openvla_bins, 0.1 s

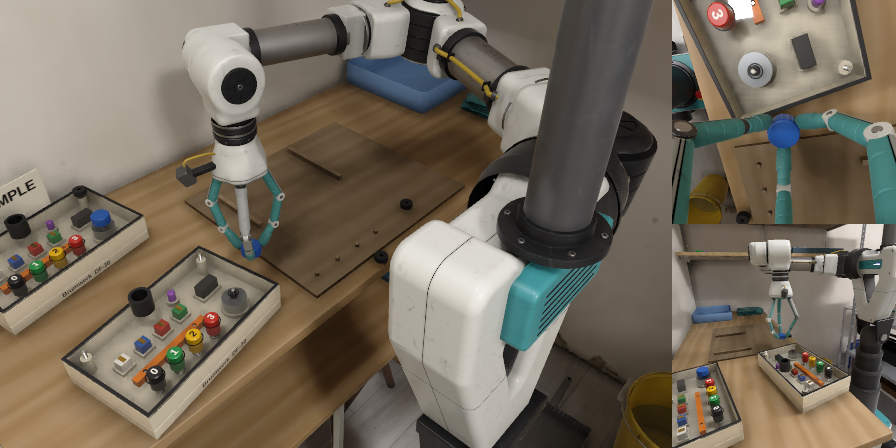R -137 35 911, 0 77 64, -14 -63 76, 27, tips 0 -19 199, 16 9 199, -18 10 199. Base. Camera 711, 0 -77 -64

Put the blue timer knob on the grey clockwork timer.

125 136 123 128 128 128 17 128 128 128 128 128 128 128 128 128 128 128 128
